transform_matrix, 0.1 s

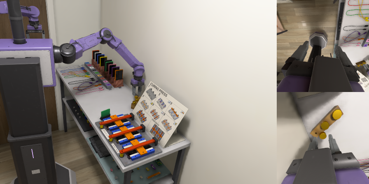R 138 -741 74, 0 0 -100, -22 98 0, 39. L 515 -46 374, 0 0 -100, 0 -100 0, 94. Base. Camera -1299 -196 923, 82 -32 -48, -32 -94 9
right matrix: -0.976 -0.219 0.002 0.138 -0.219 0.976 -0.002 -0.741 -0.001 -0.002 -1.000 0.074; gripper: 0.039
left matrix: 1.000 0.000 0.000 0.515 0.000 -1.000 -0.001 -0.046 0.000 0.001 -1.000 0.374; gripper: 0.094
base: 0.000 0.000 0.000

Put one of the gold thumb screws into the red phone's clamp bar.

right matrix: -0.976 -0.219 0.001 0.139 -0.219 0.976 -0.001 -0.740 -0.001 -0.002 -1.000 0.067
left matrix: 1.000 -0.001 0.000 0.515 -0.001 -1.000 0.000 -0.046 0.000 0.000 -1.000 0.374
